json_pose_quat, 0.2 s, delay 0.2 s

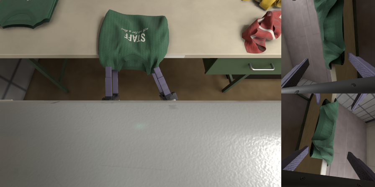R 474 -66 777, 79 41 45, -49 0 87, 128. L 473 128 782, 87 0 49, 49 0 -87, 128. Base. Head 0 66. Camera 129 0 1301, 41 0 -91, 0 -100 0
{"right": {"position": [0.474, -0.066, 0.777], "rotation": [0.524, 0.220, 0.476, 0.671], "gripper": 0.128}, "left": {"position": [0.473, 0.128, 0.782], "rotation": [0.609, -0.358, 0.358, -0.610], "gripper": 0.128}, "base": [0.000, 0.000, 0.000], "head": [0.000, 1.150]}

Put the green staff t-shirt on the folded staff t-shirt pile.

{"right": {"position": [0.501, -0.056, 0.793], "rotation": [0.526, 0.218, 0.474, 0.672]}, "left": {"position": [0.500, 0.129, 0.799], "rotation": [0.612, -0.354, 0.353, -0.613]}}
